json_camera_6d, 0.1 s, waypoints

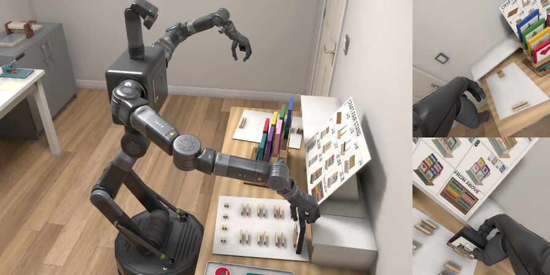R 334 280 1328, 1 82 57, 99 5 -9, 28, tips 15 25 125, 23 68 125, 6 68 126, -10 40 66, -21 39 59. L 172 -399 1921, 1 82 57, -98 -10 15, 28, tips 15 -25 124, 23 -68 125, 6 -68 125, -10 -40 66, -21 -39 59. Base. Camera 1128, -1 -82 -57
{"right": {"position": [0.334, 0.280, 1.328], "rotation": [0.103, -0.565, 0.819, 0.995, 0.050, -0.091], "gripper": 0.028, "thumb": [0.015, 0.025, 0.125], "index": [0.023, 0.068, 0.125], "middle": [0.006, 0.068, 0.126], "ring": [-0.010, 0.040, 0.066], "little": [-0.021, 0.039, 0.059]}, "left": {"position": [0.172, -0.399, 1.921], "rotation": [-0.182, 0.561, -0.808, -0.983, -0.095, 0.155], "gripper": 0.028, "thumb": [0.015, -0.025, 0.124], "index": [0.023, -0.068, 0.125], "middle": [0.006, -0.068, 0.125], "ring": [-0.010, -0.040, 0.066], "little": [-0.021, -0.039, 0.059]}, "base": [0.000, 0.000, 0.000]}

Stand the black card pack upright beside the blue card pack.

{"right": {"position": [0.334, 0.280, 1.328], "rotation": [0.113, -0.565, 0.817, 0.994, 0.054, -0.100], "gripper": 0.021, "thumb": [0.015, 0.030, 0.125], "index": [0.023, 0.064, 0.125], "middle": [0.006, 0.063, 0.126], "ring": [-0.010, 0.040, 0.066], "little": [-0.021, 0.039, 0.060]}, "left": {"position": [0.172, -0.400, 1.921], "rotation": [-0.187, 0.562, -0.806, -0.982, -0.097, 0.160], "gripper": 0.028, "thumb": [0.015, -0.025, 0.124], "index": [0.023, -0.068, 0.125], "middle": [0.006, -0.069, 0.125], "ring": [-0.010, -0.041, 0.065], "little": [-0.021, -0.039, 0.060]}, "base": [0.000, 0.001, 0.000]}
